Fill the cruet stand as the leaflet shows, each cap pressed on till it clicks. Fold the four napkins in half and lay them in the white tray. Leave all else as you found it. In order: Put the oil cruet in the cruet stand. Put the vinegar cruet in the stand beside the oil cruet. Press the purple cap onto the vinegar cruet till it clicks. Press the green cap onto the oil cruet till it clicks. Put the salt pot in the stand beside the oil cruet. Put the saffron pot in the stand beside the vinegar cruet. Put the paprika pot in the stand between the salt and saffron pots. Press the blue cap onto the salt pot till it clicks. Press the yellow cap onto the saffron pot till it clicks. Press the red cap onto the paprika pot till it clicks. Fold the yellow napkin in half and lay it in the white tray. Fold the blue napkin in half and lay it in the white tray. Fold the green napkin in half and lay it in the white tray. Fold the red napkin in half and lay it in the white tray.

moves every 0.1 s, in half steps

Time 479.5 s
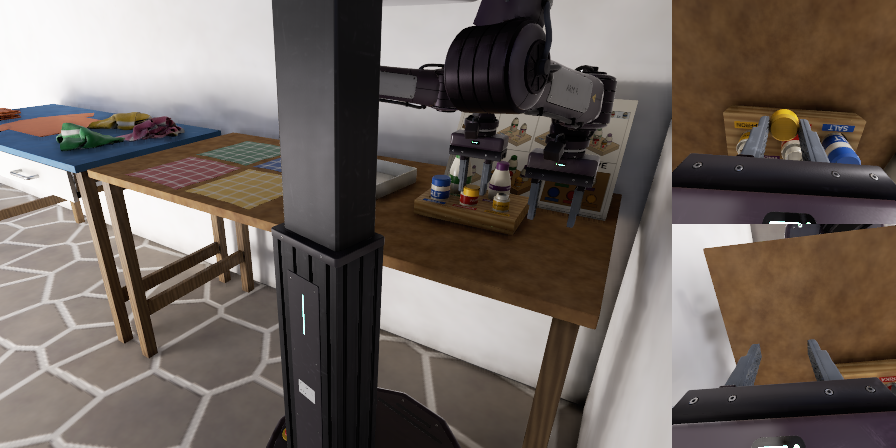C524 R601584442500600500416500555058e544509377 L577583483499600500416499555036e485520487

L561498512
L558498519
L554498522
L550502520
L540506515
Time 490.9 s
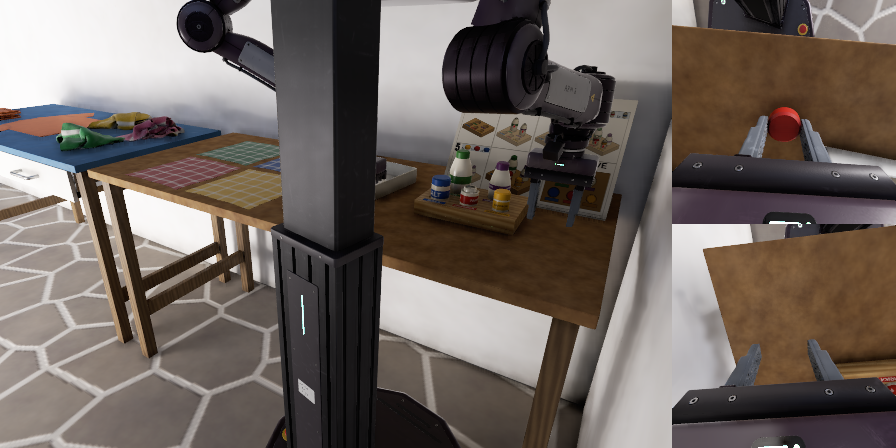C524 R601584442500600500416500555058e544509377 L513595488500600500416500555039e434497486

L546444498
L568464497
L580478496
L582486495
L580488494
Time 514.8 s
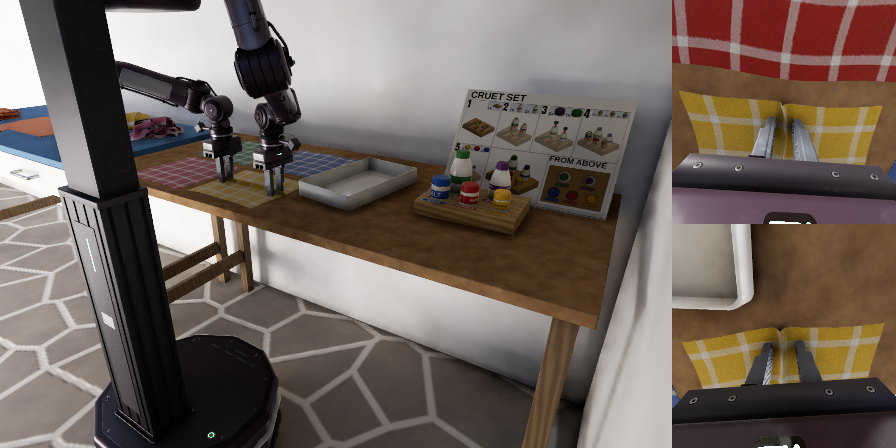C524 R454606541500600500443500418028e465515463 L412606571500600500557500582020e334517551

R499500498500500500497 L499500498500500500497
hold
R499500498500500500497 L499500498500500500497
hold
R499500498502500499497 L499500498501500497497
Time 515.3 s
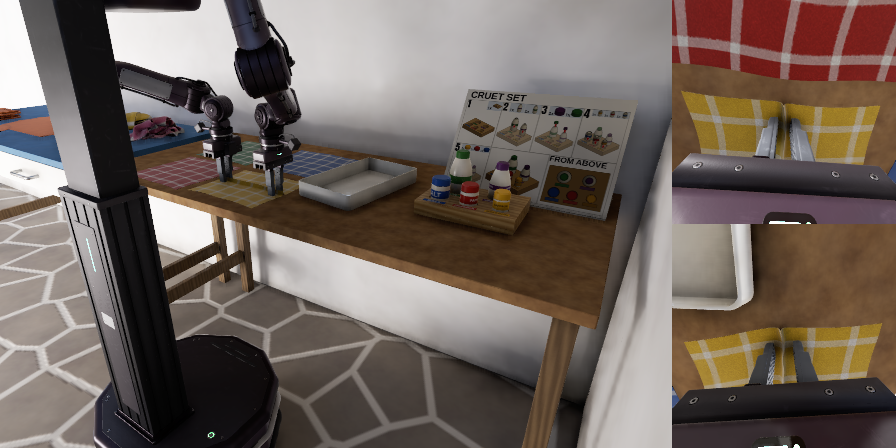C524 R454606541500600500443500418019e465515463 L412606571500600500557500582012e334517551

hold
R500500500500500500497 L497500499500500500497
hold
R500500500500500500497 L500500500500500500497
hold
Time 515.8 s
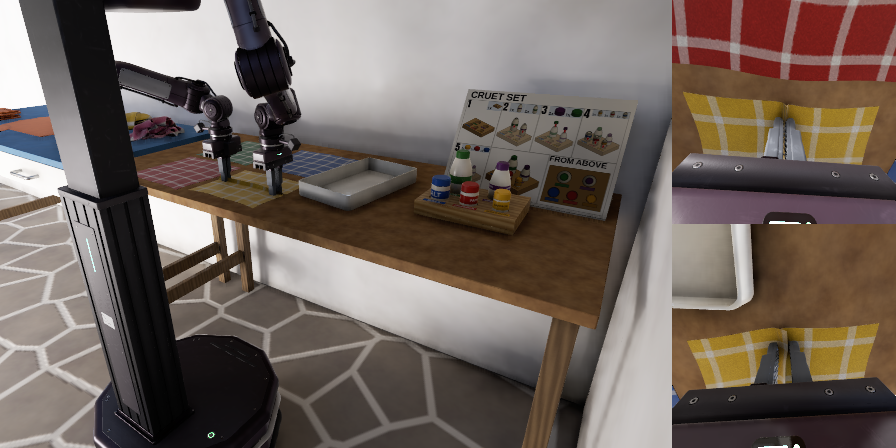C524 R454606541500600500443500418013e465515463 L412606570500600500557500582002e333517551

R499500498500500500497
hold
R499500498500500500497
hold
R499500498500500500497
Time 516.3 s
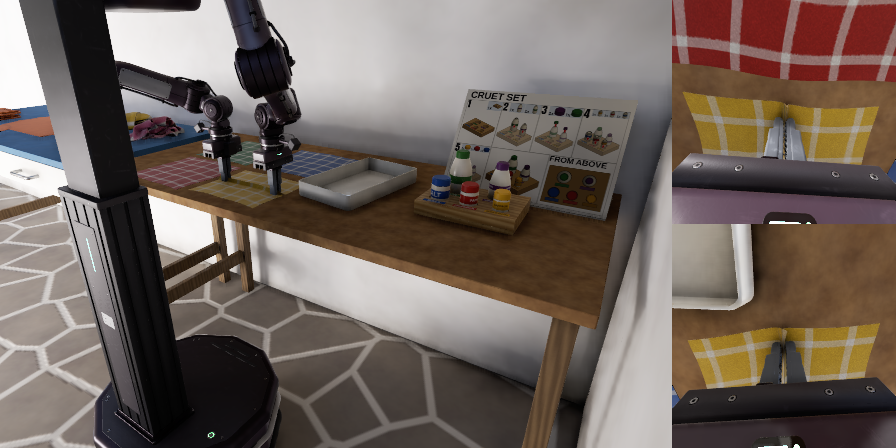C524 R454606541500600500443500418002e465515463 L412606571500600500557500582002e333517551

hold
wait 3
R499494498500500500504 L497494499500500500497
R499484498 L497484499
R497470499 L499470498
R497458499 L501458497500500500504
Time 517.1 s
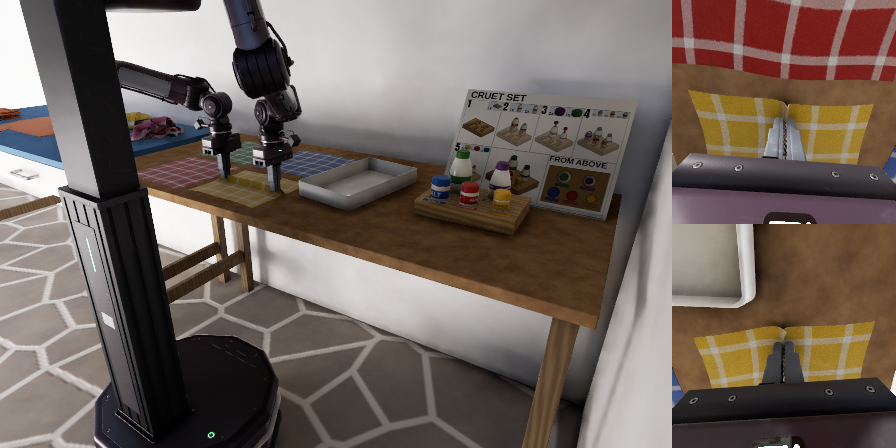C524 R454602541500600500443500418002e464515461 L412602571500600500557500582002e332517550

R497448499 L501448497
R500440500 L499440498
R499438498 L497438499
R499438498 L499438498
R499438498 L499438498
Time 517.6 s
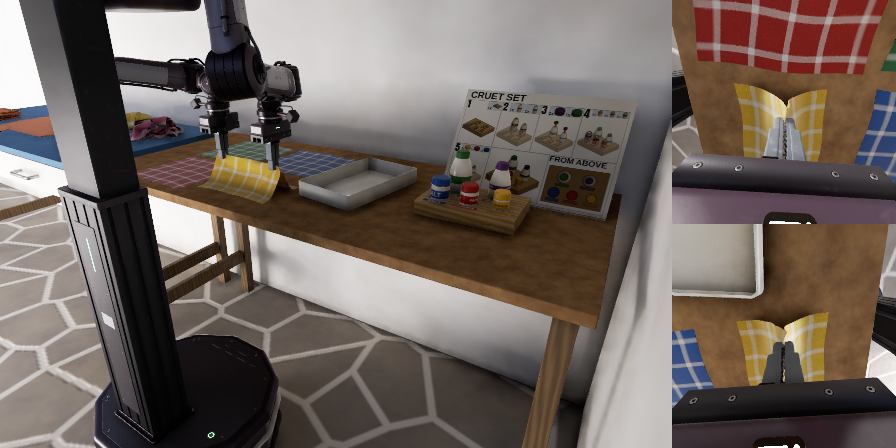C524 R454588541500600500443500418002e451517459 L412588571501600500557500582002e334518538

R499440498 L499440498
R499452498 L497452499
R499466498 L497466499
R500482500 L500482500
hold
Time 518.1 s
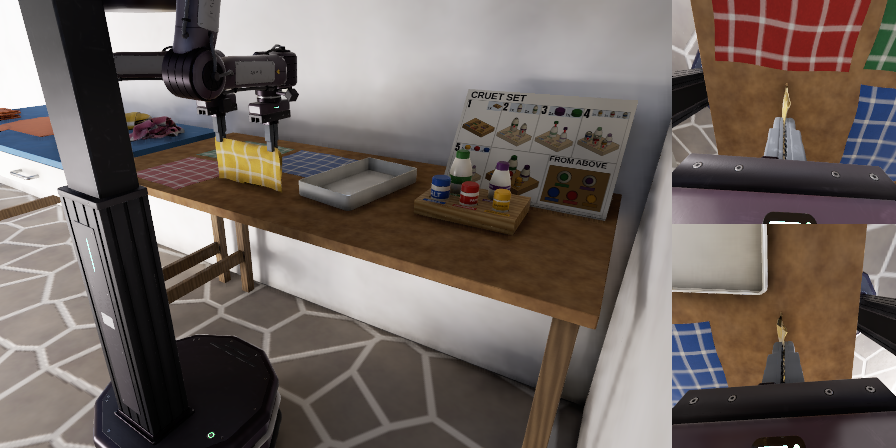C524 R454575541500600500443500418002e433517463 L412575570500600500557500582002e341518526

hold
hold
hold
hold
hold
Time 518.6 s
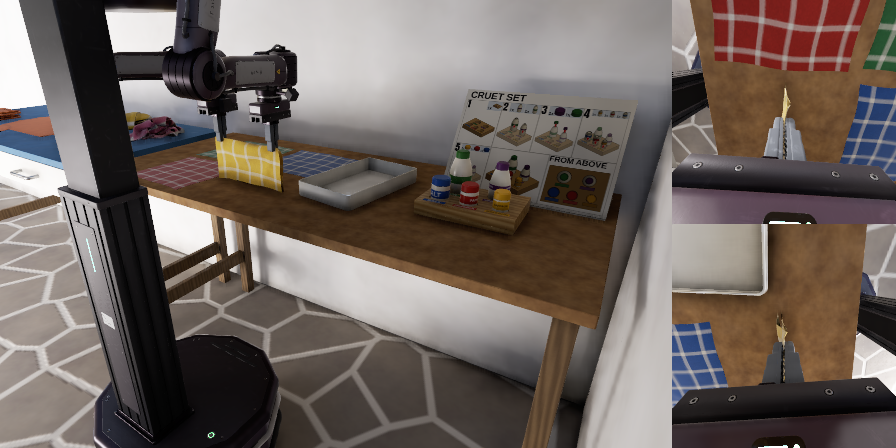C524 R454575542500600500443500418002e433517463 L412575571500600500557500582002e341518526

hold
R499498498
hold
hold
hold
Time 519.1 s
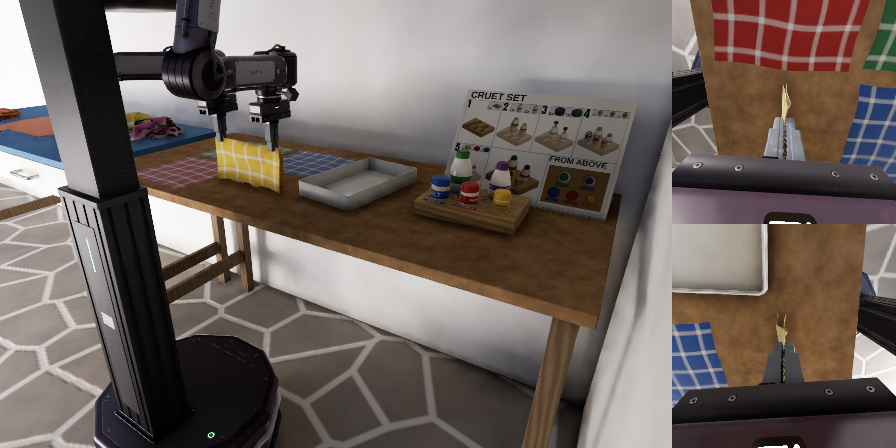C524 R454575541500600500443500418002e432517463 L412575571500600500557500582002e341518526

hold
hold
hold
hold
hold
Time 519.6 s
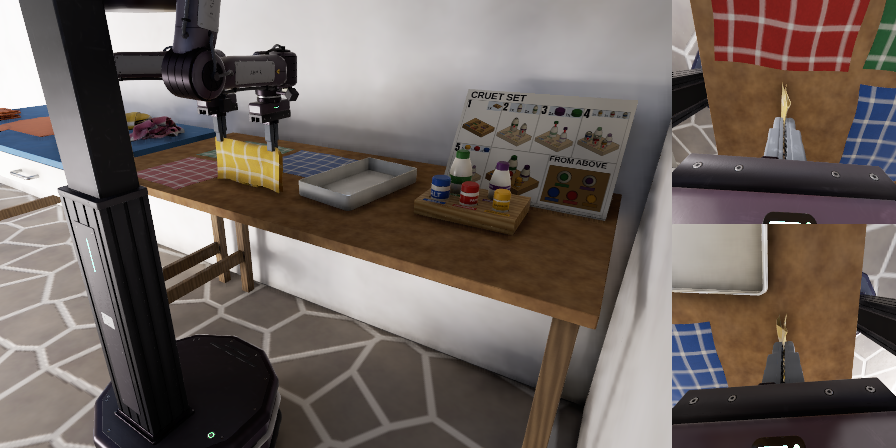C524 R454575541500600500443500418002e432517463 L412575571500600500557500582002e341518526

hold
hold
hold
R507500510500494500500 L500498500500494500500
R515500526502486499500 L501498502500486500500
R522498541502476499500 L505500504500476500500
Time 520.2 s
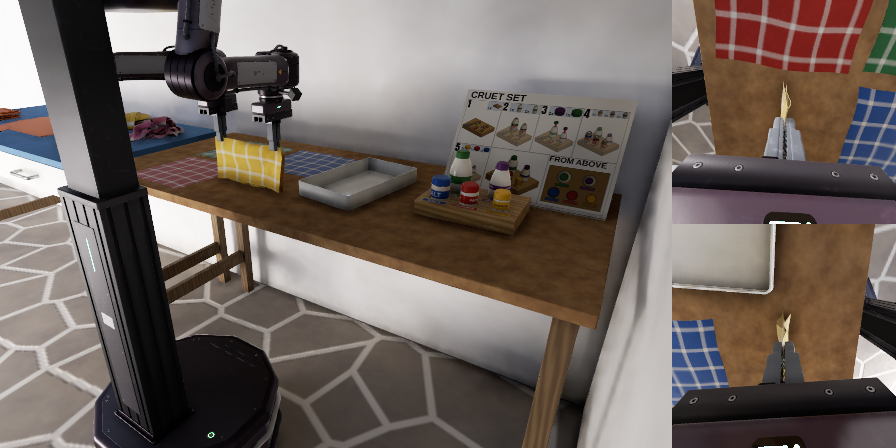C524 R456575544500600500448500415002e433518466 L412575571500600500552500585002e341518526

R530498552500470500500 L506500506500470500500
R530498557500468500500e519506562 L506498506502468499500
R529496558500468500500e527504556 L508498504502468499500
R526496557502468499500e533500557 L509498503500468500500
R524496558502468499500e540498560 L511498502500468500500
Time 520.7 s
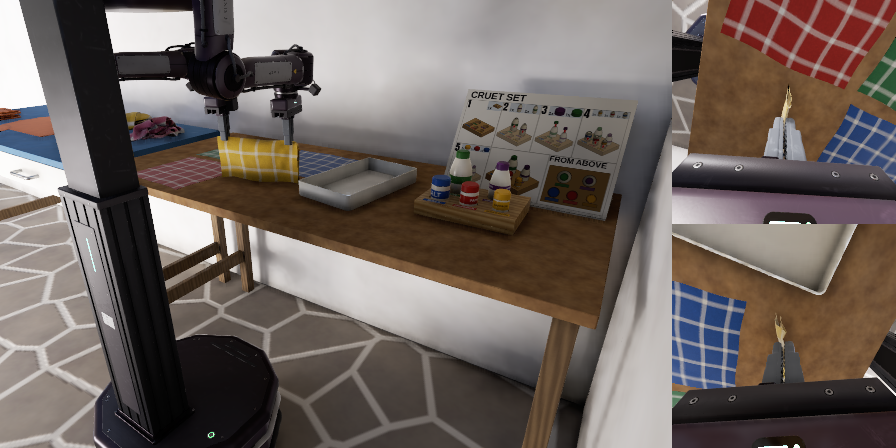C524 R464575560500600500476500403002e439519483 L415575573500600500524500597002e341518528

R524498558500468500500 L514498503500468500500
R522498559500470500500 L517498503500468500500
R521496561502468499500 L518498502500468500500
R520496559502468499500e548486547 L518498502500468500500
R517496558500468500500 L521498503500470500500
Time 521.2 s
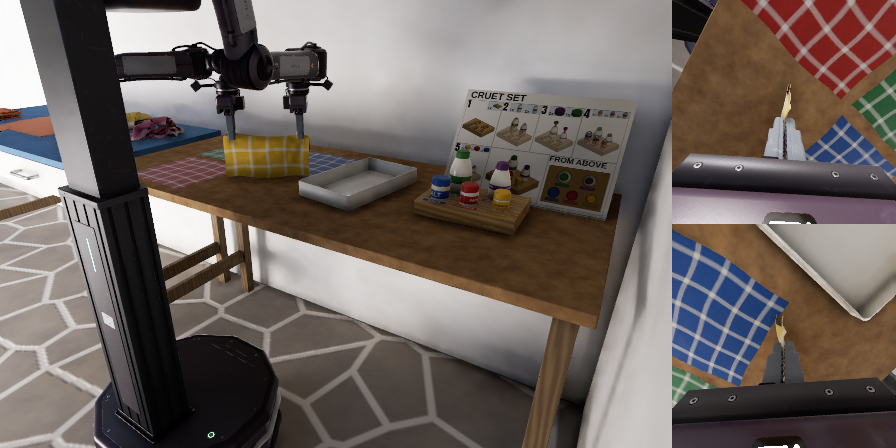C524 R471574578500600500507500400002e451516499 L420574574500600500493500600002e343519531

R514496558500468500500 L523498502502470499500
R513496559503468501500 L524498503502468499500
R510498556503470501500 L524498503500468500500
R510498544502476499500 L520498501500474500500
R505496530502484499500 L516498502500484500500
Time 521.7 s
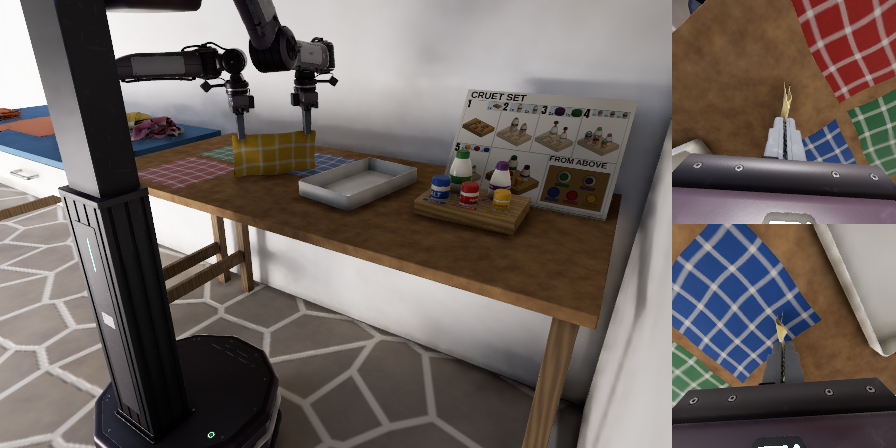C524 R474574593500600500535500406002e464508513 L426574575500600500465500594002e347520535

R502496513500492500500 L507500500500492500500
L501498497
hold
hold
hold
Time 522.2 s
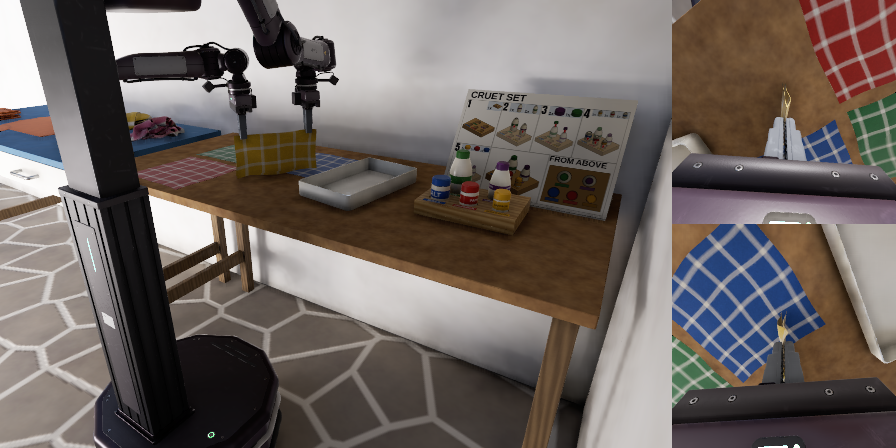C524 R475574595500600500538500408002e465507515 L427574575500600500462500592002e347520536

hold
hold
hold
hold
hold
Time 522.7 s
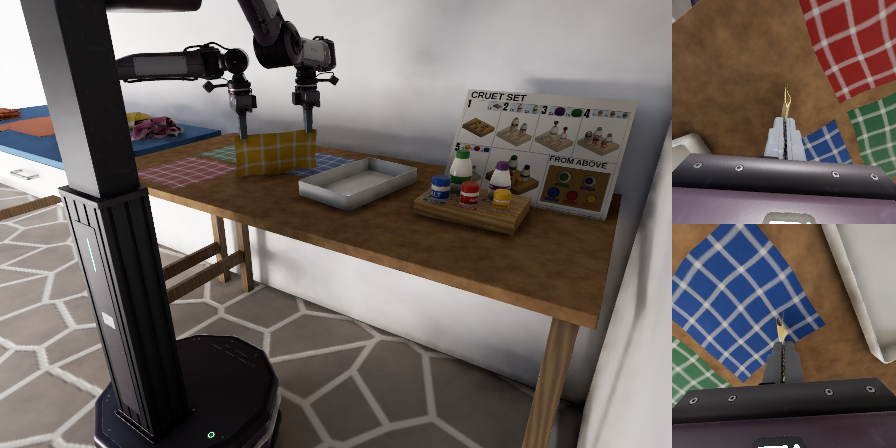C524 R475574595500600500538500407002e465507515 L427574576500600500462500592002e348520536

hold
hold
hold
hold
hold
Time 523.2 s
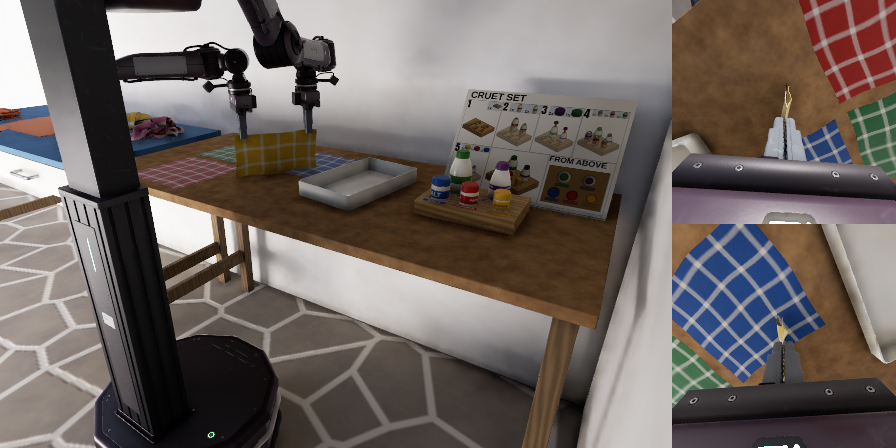C524 R475574595500600500538500407002e465507515 L427574576500600500462500592002e348520536

hold
hold
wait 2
B500497501
B500491505
B500483511
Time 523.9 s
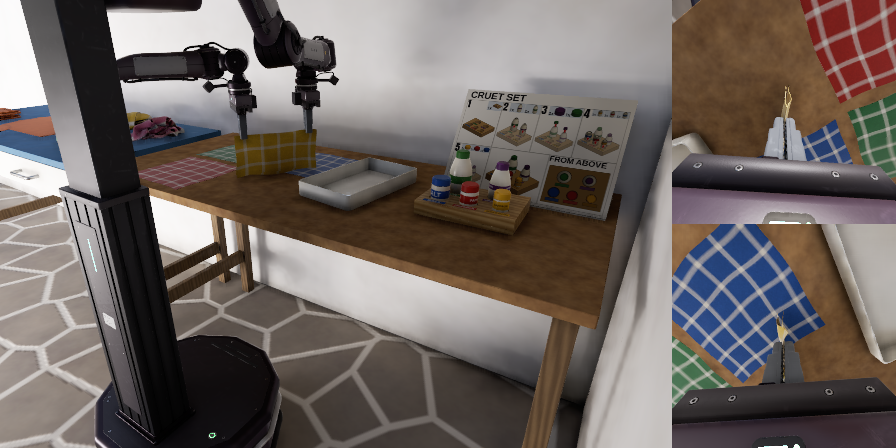C524 R475574595501600500539499408002e466507514 L428574575500600500461500592002e349520534

B501475517
B501467521
B501460525
B501454529
B502449533
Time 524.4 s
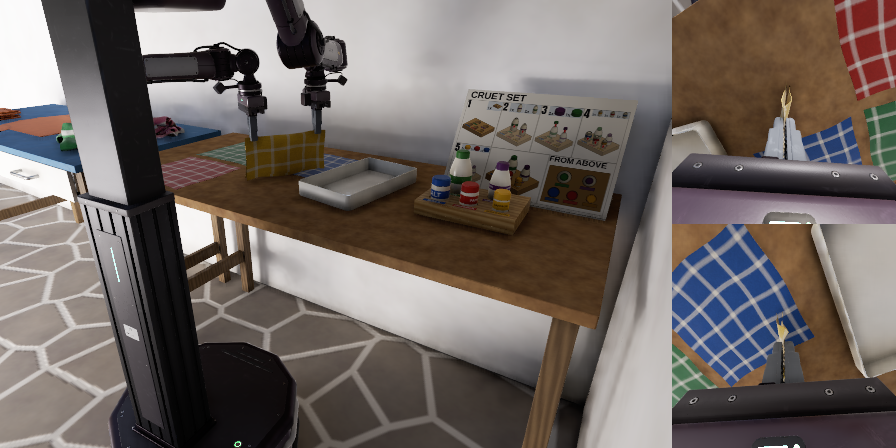C524 R483574592500600500546500411002e481507511 L438574568500600500453500589002e362520521

B502445536
B502442538
B503440539
B503438539
B502439539
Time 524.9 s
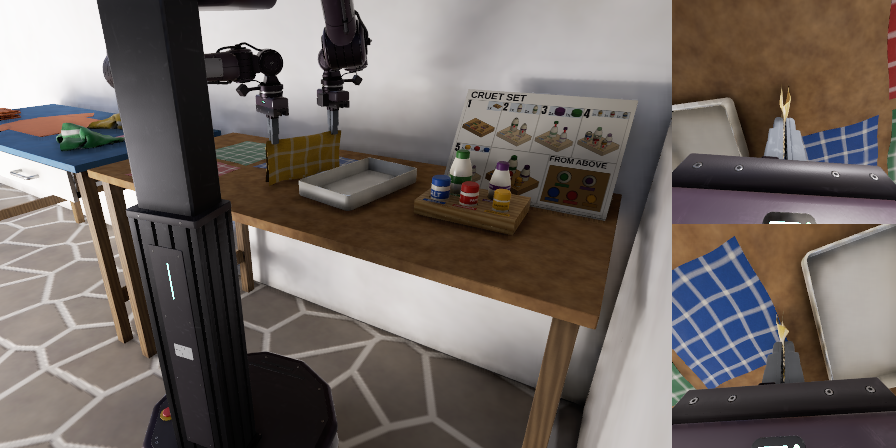C524 R496574589500600500559500419002e506507509 L455574559500600500441500581002e387520501

B502440539
B503442538
B502446535
B502451531
B501456528
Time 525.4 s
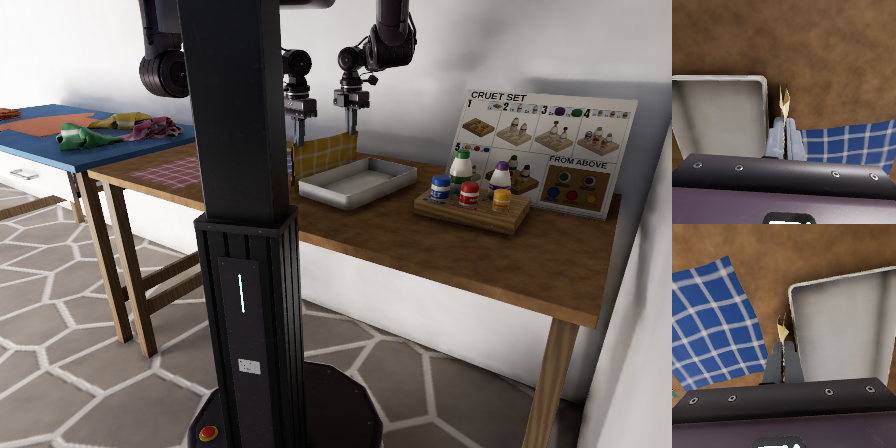C524 R510574588500600500570500428002e530507510 L473574552499600500430499572002e414520485

B501462525
B501470520
B501478515
B500485509
B500493504
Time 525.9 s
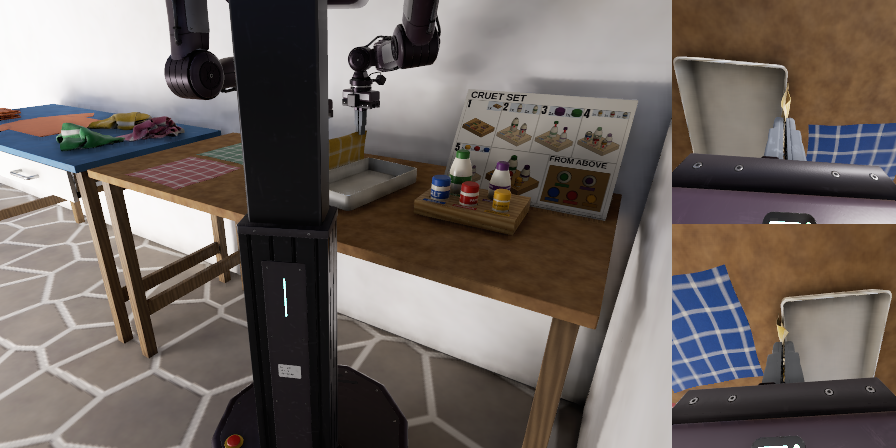C524 R516574589500600500574500433002e542507512 L482574550499600500425499567002e427520479

hold
hold
R498498498
hold
hold
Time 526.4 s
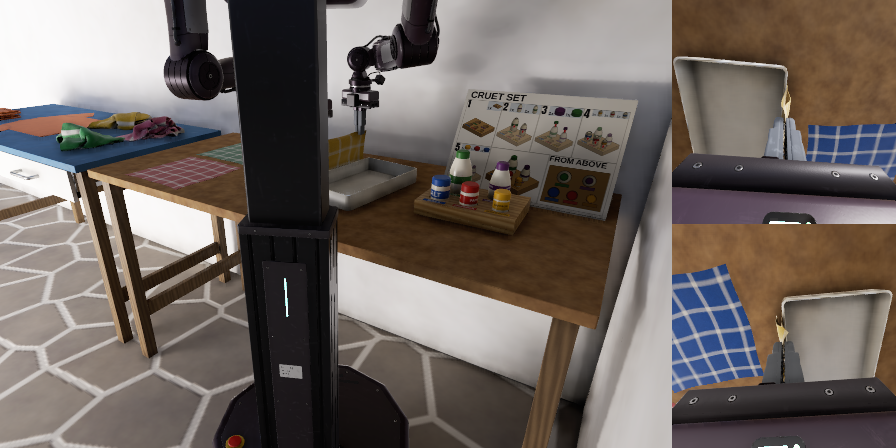C524 R515574589500600500575500434002e542507512 L481574550500600500425500566002e427520479

hold
hold
hold
hold
hold
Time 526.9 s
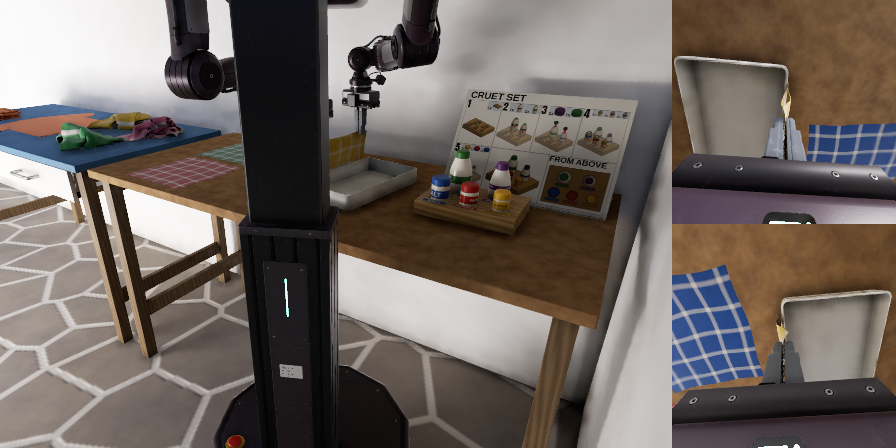C524 R516574589500600500575500434002e542507512 L482574550500600500425500566002e428520479

hold
R507502489 L507504491
R514508482 L514510482
R523516473 L521516473
R528522466 L526522466
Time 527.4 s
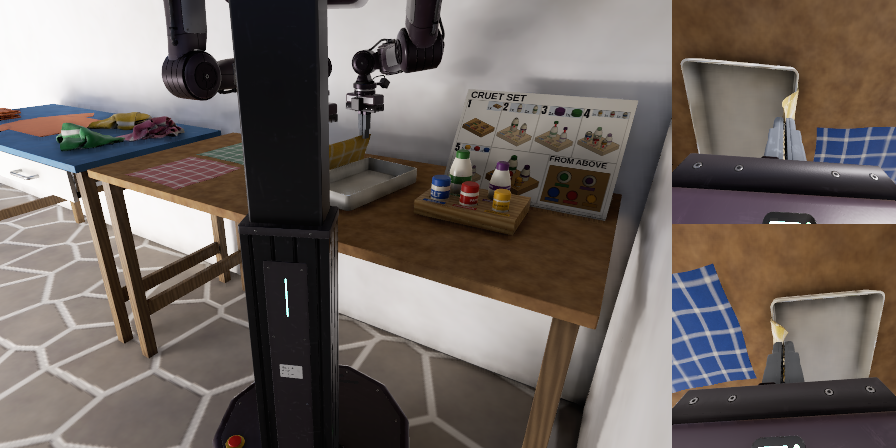C524 R519577584500600500575500433002e544509509 L485577546499600500425499566002e426520479

R530524464 L528526466
R530524464 L530526466
R528526468 L528526468
R524526471 L526526470
R523526475 L523526475
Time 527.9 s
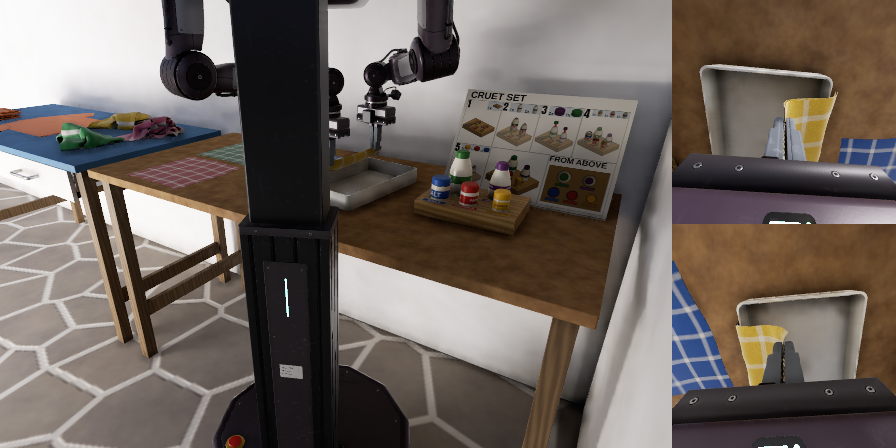C524 R527585576500600500575500434002e551512500 L493585538499600500425499566002e424520482

R523528477 L521526477
R521528479 L521528479
R521526477 L520528481
R519524479 L519524479
R518520482 L519520479
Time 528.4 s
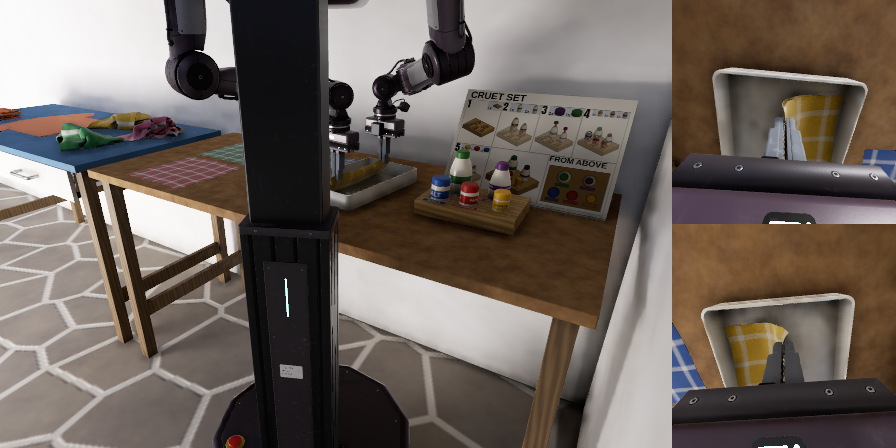C524 R533592571500600500575500434002e557513495 L499592532499600500425499566002e424520485

R518518482 L518518482
R516518482 L516518484
R516516484 L516516484
R514514486 L514516484
R514516486 L512516486
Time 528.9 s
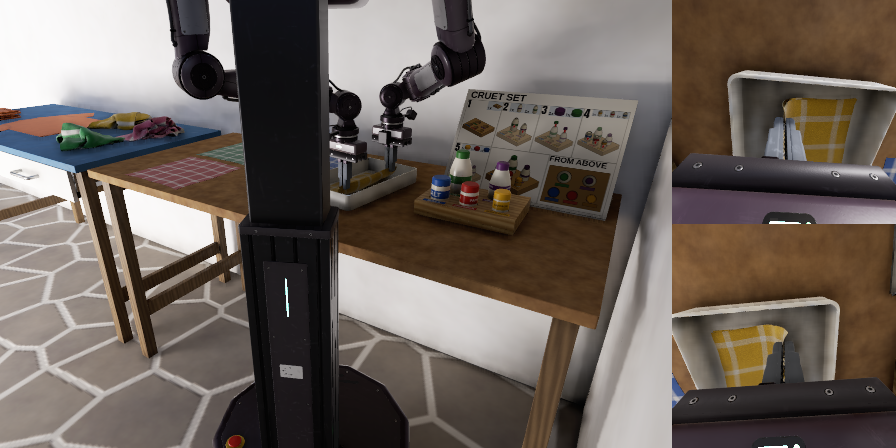C524 R538597566500600500575500433002e562513492 L504598528499600500425500566002e427520488

R512516484 L512516486
R510516485 L510516487
R511514489 L511514489
R509512491 L509512491
R505508491 L507508491
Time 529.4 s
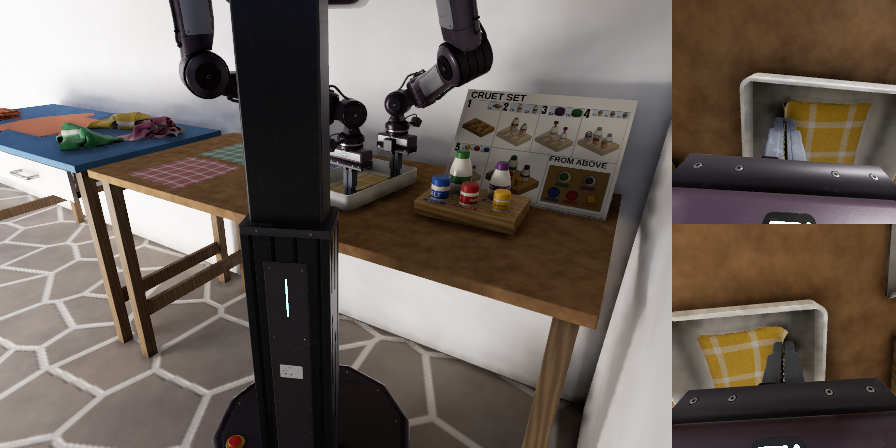C524 R541602563500600500575500434002e564513490 L507602525499600500425499566002e429520489

hold
hold
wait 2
L498500498
R498498498 L496500499
hold
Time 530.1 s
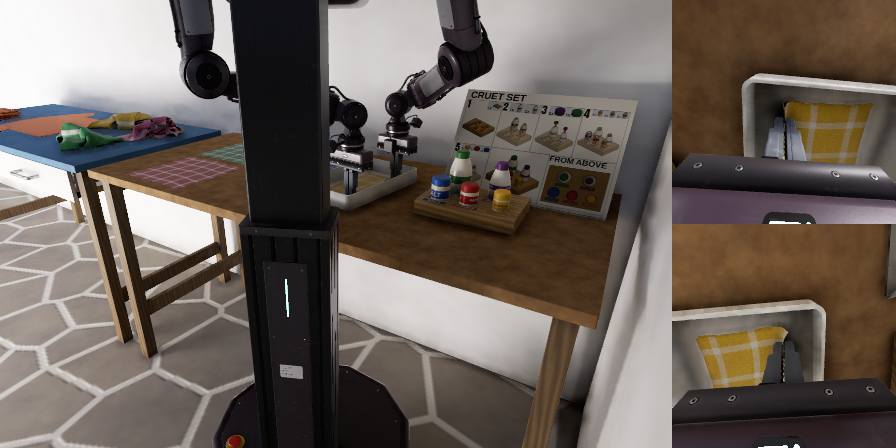C524 R542602563500600500575500434002e565513489 L507602525499600500425500566002e429520489

L496498499
hold
hold
R498498498500500500528 L500498498500500500528
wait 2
L498500498
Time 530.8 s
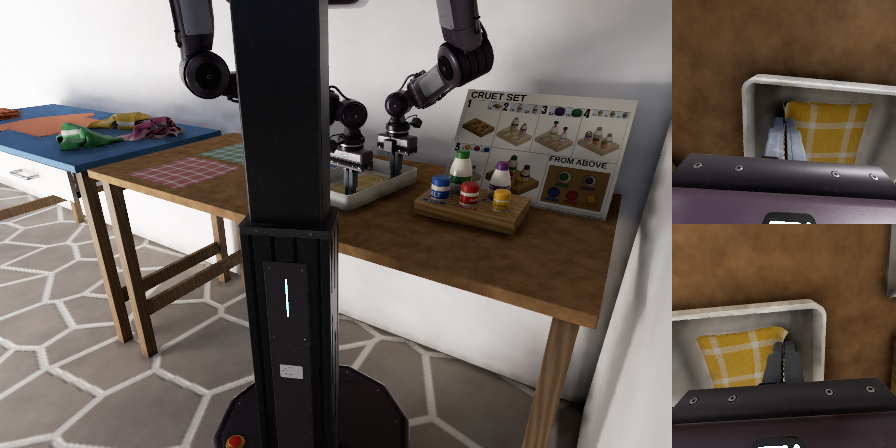C524 R542602563500600500575500433002e565513489 L507602525499600500425500567002e429520489

hold
hold
R498498498
hold
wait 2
R498490498 L498492498
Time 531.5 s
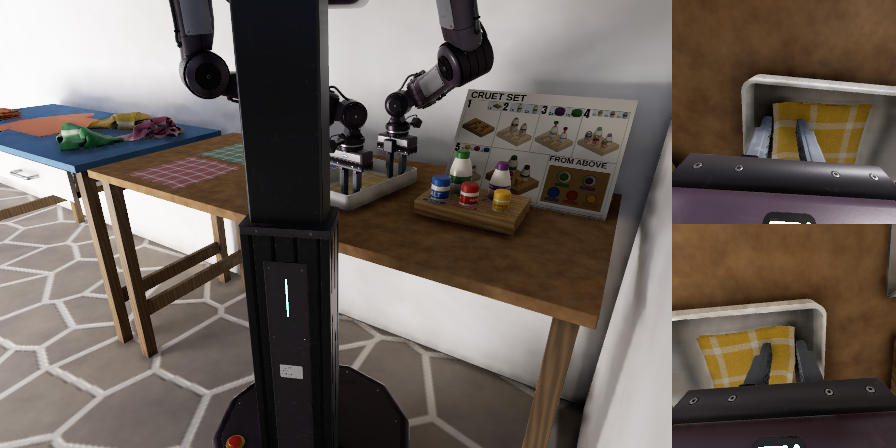C524 R541602563500600500575500434030e565513489 L507602525499600500425500566030e429520489

R500482498 L498484498
R500476498 L500476498
R498468498500500500500 L498468498
R492460501e484506498 L494460503
R487454508 L489456506
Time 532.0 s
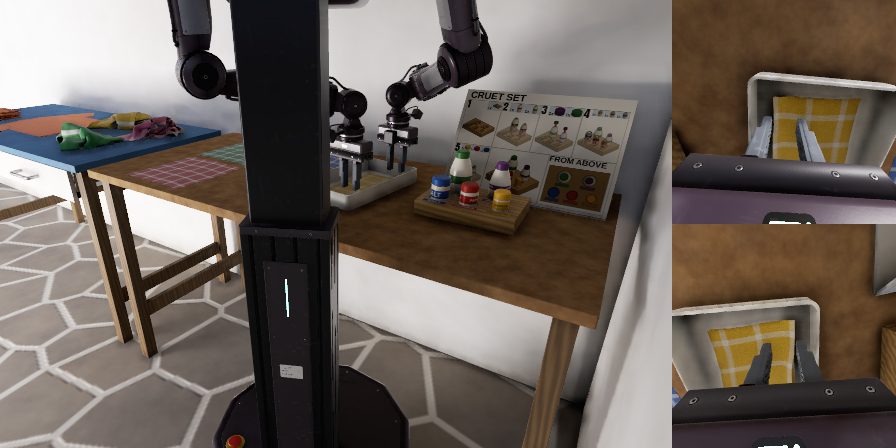C524 R541595563500600500575500434030e563514488 L507595525500600500425500566030e428520487

R480450515 L481450513
R476448519 L476448517
R480456517e458506518 L478458515
R485468510e457508508 L483470512
R490484501 L491484505
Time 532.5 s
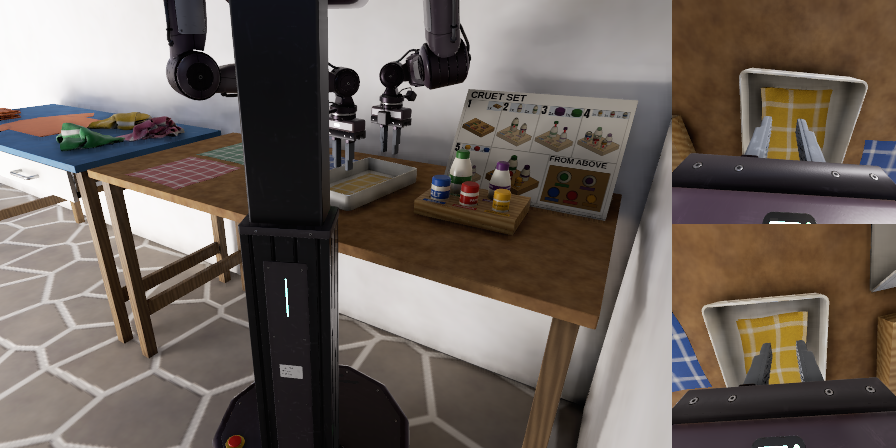C524 R536583568500600500575500434030e553516491 L502583529500600500425500566030e425520483

hold
L500498498
hold
hold
hold
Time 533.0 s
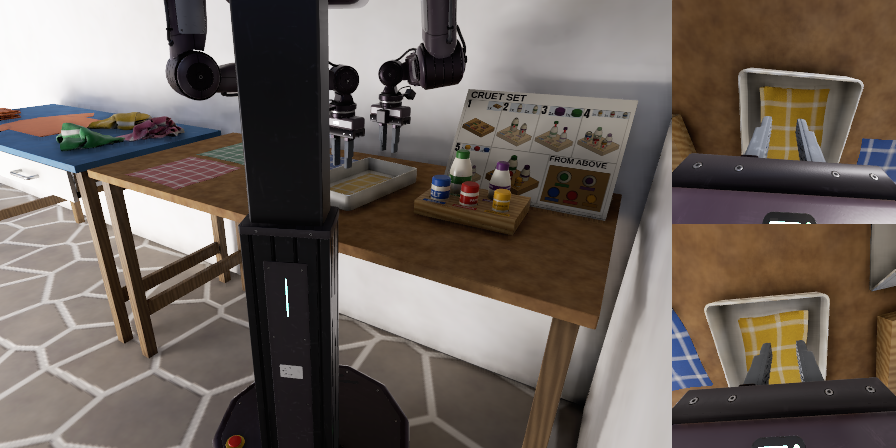C524 R536582568500600500575500434030e552516491 L502582530499600500425500566030e425520483

B501502499
B502509494
L498500498500500498500 B505518488
B508528482
R492496501 B511536476
